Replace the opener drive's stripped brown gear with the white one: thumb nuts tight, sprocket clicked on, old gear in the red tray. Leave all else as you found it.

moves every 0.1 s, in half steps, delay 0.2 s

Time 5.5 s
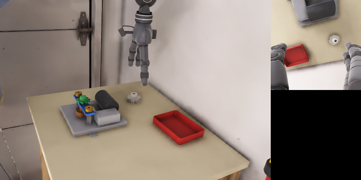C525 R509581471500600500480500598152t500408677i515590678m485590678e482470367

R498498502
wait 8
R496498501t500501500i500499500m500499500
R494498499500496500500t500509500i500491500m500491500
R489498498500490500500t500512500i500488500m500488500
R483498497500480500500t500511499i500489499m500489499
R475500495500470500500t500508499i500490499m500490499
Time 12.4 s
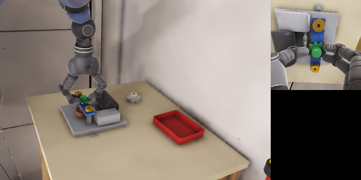C525 R461608454500600500413500451034t500471658i515527660m485527660e481471359

R498486500t500502499
R498490500
R498494502
hold
hold
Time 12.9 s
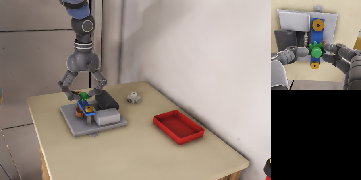C525 R461605453500600500413500451034t500471658i515528660m485528660e480469357

hold
R496484501
R498470500e483482487
R498460500e476476482
R500458498
R514472487
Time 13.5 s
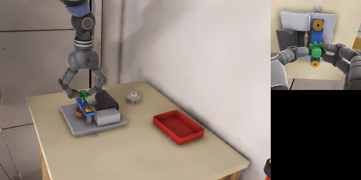C525 R461602453500600500413500451035t500471658i515528660m485528660e478467356

R531490470
R553498447
R570498428e486522415
R574498419e479522410
R576498419e478524415
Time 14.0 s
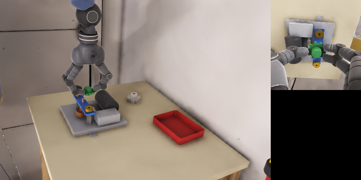C525 R468596447500600500413500451035t500471658i515528660m485528660e474467345

R570504426e483526430
R562512438
R539530458
R519550480
R505570495e530538509
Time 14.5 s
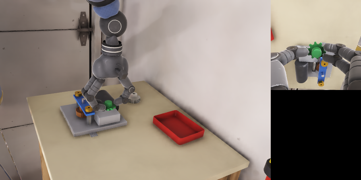C525 R487598426499600501413500451035t500471658i515528660m485528660e469473324

R500580500e535542514
R496580501e535546512
R496570501
R496550501
R496530501i500499500e519540494
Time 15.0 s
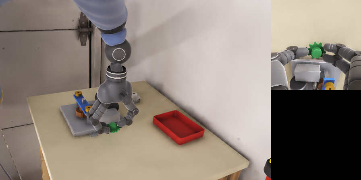C525 R490619423499600500413499451035t500471658i515528660m485528660e479486326

R496512503t500501500m500499500e513530492
R498504500t500499500i500501500m500501500
Rt500498500i500502500m500502500
Rt500496500i500504500m500504500
Rt500495500i500505500m500505500
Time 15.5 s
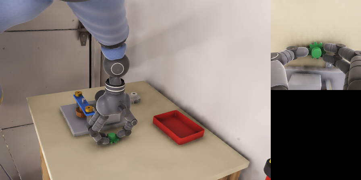C525 R490625423500600500413500451036t500470658i515528660m485528660e481491326

Rt500494501i500506501m500506501
Rt500496501i500504501m500504501
Rt500499501i500502501m500502501
R498494502
R498492502
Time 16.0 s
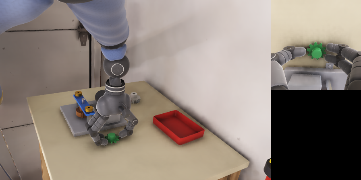C525 R490626423500600500413500451048t500463659i515534660m485535660e481491326

R498490502
R498484502
R498474502
R496466501
R496462501
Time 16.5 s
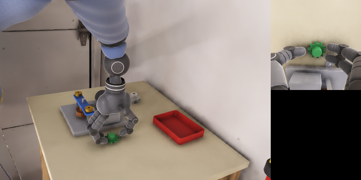C525 R491624423500600500413500451049t500464659i515535661m485535661e481490326

R498464500
R498470502
R498478502
hold
hold
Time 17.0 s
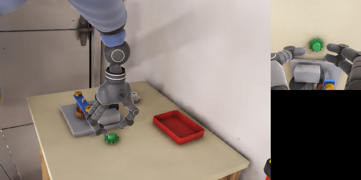C525 R490615423500600500413500451049t500464659i515535661m485535661e477485323

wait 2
Rt500499501i500501501m500501501
Rt500491509i500509509m500509509
Rt500472518i500528517m500528517
Rt500459517i500541516m500541516
Rt500456507i500543507m500542507
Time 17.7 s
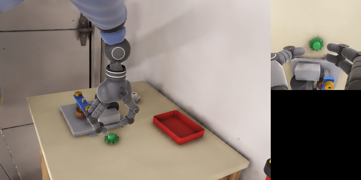C525 R490614423500600500413500451054t500461662i515538664m485538664e477485323

Ri500527501
Ri500513499m500513499
hold
hold
R498484502t500505500i500494500m500494500e491490498
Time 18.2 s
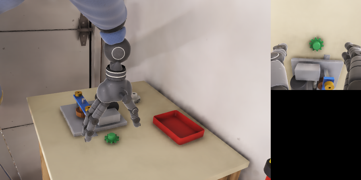C525 R490614423500600500413500451152t500409677i515590678m485589678e477485323

R498466502t500512500i500488500m500488500
R496442503i500489499m500489499
R496426501500502500500t500509499i500490499m500490499
R498430500500508500500t500507499i500489499m500489499e472468489
R497446505498518500500t500506500i500488500m500488500
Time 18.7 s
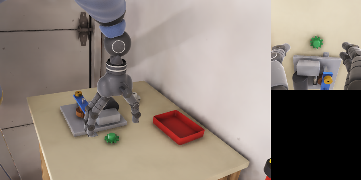C525 R490608423500600501413500451138t500419677i515579679m485579679e474481323

R491472508498536500500t500506500i500488500m500488500
R489490508500554500500t500507500i500487500m500487500
R485498509500568500500t500508500i500488500m500488500e504508499
R482496512500574500500t500508500i500488500m500488500e505504505
R479496516498576500500t500508500i500488500m500488500e507504507
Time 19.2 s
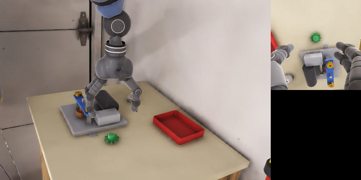C525 R489596424500600500403500476110t500430677i515562678m485562678e470476321

R477498519500578500500t500509500i500488500m500488500e508506509
R473498521500576500500t500510500i500488500m500488500e508504509
R470496522500576502500t500510500i500488500m500488500e510504510
R468498522500576502500t500510500i500488500m500488500e510506512
R468498522500576500500t500511500i500488500m500488500e509504517
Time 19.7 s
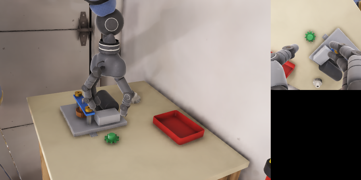C525 R483596428501600500414500552075t500444677i515542678m485542678e472476326

R466498525500578500500t500512500i500488500m500488500e509502517
R466498525500578500500t500512500i500495500m500495500e509502517
R468498522500576502500t500512500i500495500m500495500e509504515
R471498520500576502500t500513500e508504513
R475498517500576500500t500502499i500498500m500498500e508504511
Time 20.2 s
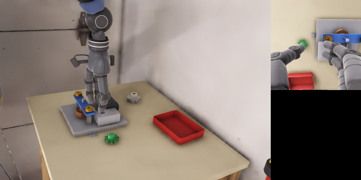C525 R476596434501600500464500593044t500460677i515527678m485527678e474475331

R477498517500578500500t500507498i500493499m500493499e508506511
R480496514500576500500t500502500i500499500m500499500e507506507
R484498511500574502500t500510498i500495498m500495498e507506503
R487504508500562502500t500501501i500502501m500502501e509512502
R489512508500546500500t500503500i500499500m500499500e511514504
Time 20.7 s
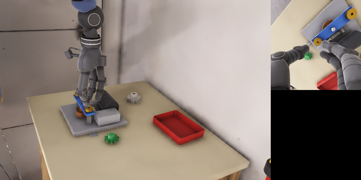C525 R469596438501600500534500594027t500472676i515522678m485522678e476475335

R493526505500526500500t500499501i500503501m500503501e515520505
R494538503500510500500e519526505
R496532503
R498518502t500503500i500496500m500496500
R498506502t500504500
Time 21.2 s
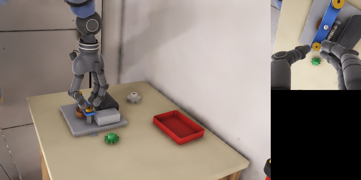C525 R467602439500600500565500576025t500475676i515523678m485523678e479478338

Rt500504500i500495500m500495500
Rt500504500i500495500m500495500
Rt500499500i500495500m500495500
Rt500501500i500499500m500499500
Rt500508497i500496498m500495498
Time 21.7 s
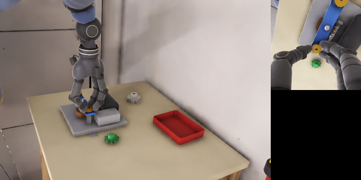C525 R467605440500600500565500576017t500478677i515518678m485519678e481480339

Rt500516494i500491496m500490496
Rt500520492i500486494m500486494
R498498500500498500500m500486494
R498498502500482500500m500485494
R498498502500464500500
R498498502500438500500e497498494
R498498502500418498500
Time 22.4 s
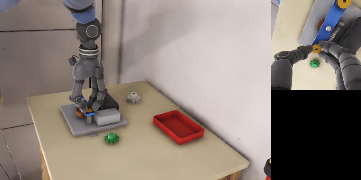C525 R467605439500600500558500581013t500481676i515516677m485517678e481480339

R498498502502408498500e497498494
R498498502502406500500
R498498502500406500500e499500494
R498498502500406500500
R499496504500406500500e497498496
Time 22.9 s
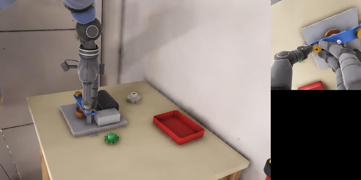C525 R468605439500600500484500599013t500480676i515516677m485517678e480479339

R499498504500406500500
R499498504500406500500e499498496
R499498504502406500500
R497498505502406500500e497500494
R497498505502406500500
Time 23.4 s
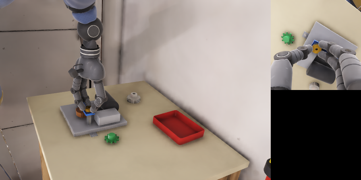C525 R468605439500600500413500550013t500481676i515516677m485517678e480477340

R497498505500406500500e500498498
R497498505500406500500
R495498505500404500500e500498498
R495498505502402500500
R494498503502402500500e497498496
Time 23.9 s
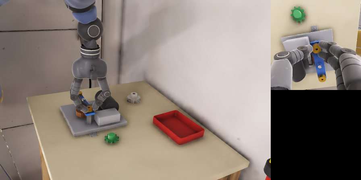C525 R468605440500600500406500465013t500481676i515516677m485517678e479476340

R494498503500404500500
R494498503500404500500e498498500
R494498503500400500500
R494498503502402500500e495498497
R494498503502402500500
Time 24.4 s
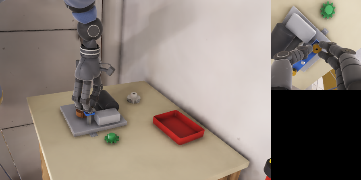C525 R468605440500600500471500404013t500481676i515516677m485517678e478475341

R494498501500402500500
R494498501500402500500e498498498
R496498501500402500500
R496498501500404500500e497498496
R496498501500406500500
